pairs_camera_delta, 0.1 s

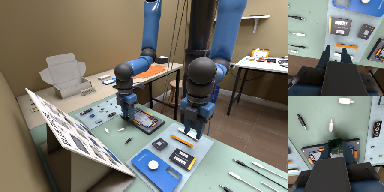R -76 96 692, 5 89 46, -72 -29 64, 37. L 175 127 498, 5 89 45, -71 -29 64, 34. Base. Camera 1252, -6 -89 -46

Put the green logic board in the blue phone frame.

R: position x=+51 y=+4 z=-8 rotation rx=+0.1 ry=+0.7 rz=-0.3 grip=-6 | L: position x=+0 y=+0 z=+0 | base forward=+0 left=+0 turn_left=+0.0
